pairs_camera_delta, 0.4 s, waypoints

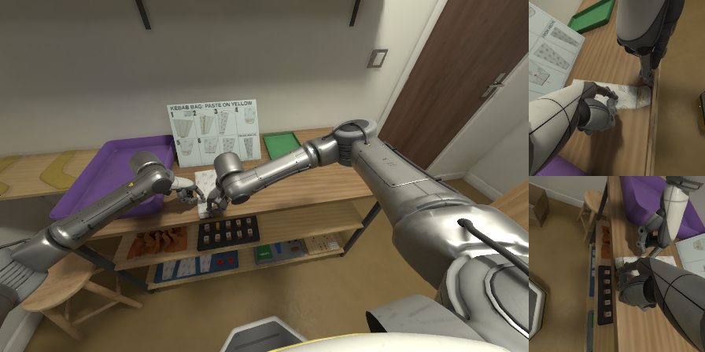R -138 143 660, 30 76 57, -87 -3 49, 0, tips 27 86 102, 31 119 131, 6 44 70, -11 40 64. L -306 119 696, -18 85 50, -59 31 -75, 0, tips 27 -84 102, 31 -119 131, 5 -43 69, -10 -41 64. Base. Head -14 44. Camera 603, 0 -72 -70

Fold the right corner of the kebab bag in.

R: position x=-13 y=+0 z=+2 rotation rx=-0.3 ry=-0.1 rz=+0.0 thumb thumb_x=+0 thumb_y=+0 thumb_z=+1 index index_x=+0 index_y=+0 index_z=+0 middle middle_x=+0 middle_y=-1 middle_z=-1 ring ring_x=+0 ring_y=+0 ring_z=+0 | L: position x=-2 y=+9 z=+5 rotation rx=-2.1 ry=-1.4 rz=+1.2 thumb thumb_x=+0 thumb_y=+0 thumb_z=+1 index index_x=-1 index_y=+1 index_z=+0 middle middle_x=+0 middle_y=+0 middle_z=-1 ring ring_x=+0 ring_y=+0 ring_z=+0 | base forward=-1 left=+0 turn_left=+0.0 | head pan=+0.3 tilt=+0.0
